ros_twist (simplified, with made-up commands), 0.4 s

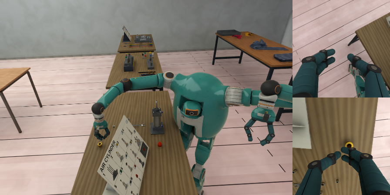R 580 -399 85, 1 -3 -100, 61 -79 3, 0, tips 0 -9 144, 12 7 146, -12 7 146. L 331 421 338, 42 8 -91, 16 -99 -2, 30, tips 0 24 146, 12 -23 147, -12 -23 147. Base. Camera 1110 440 940, -66 -55 -51, -63 78 -3

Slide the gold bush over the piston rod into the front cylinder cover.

right_twist: {linear: {x: 0.001, y: 0.001, z: 0.000}, angular: {x: -0.01, y: -0.01, z: -0.02}}
right_gripper: {position: 0.000}
right_thumb: {thumb_x: 0.000, thumb_y: 0.017, thumb_z: 0.000}
right_index: {index_x: 0.000, index_y: -0.012, index_z: 0.000}
right_middle: {middle_x: 0.000, middle_y: -0.010, middle_z: -0.001}
left_twist: {linear: {x: 0.000, y: 0.000, z: 0.000}, angular: {x: 0.00, y: 0.00, z: 0.00}}
left_gripper: {position: 0.030}
left_thumb: {thumb_x: 0.000, thumb_y: 0.000, thumb_z: 0.000}
left_index: {index_x: 0.000, index_y: 0.000, index_z: 0.000}
left_middle: {middle_x: 0.000, middle_y: 0.000, middle_z: 0.000}
cmd_vel: {linear: {x: 0.000, y: 0.000}, angular: {z: 0.000}}
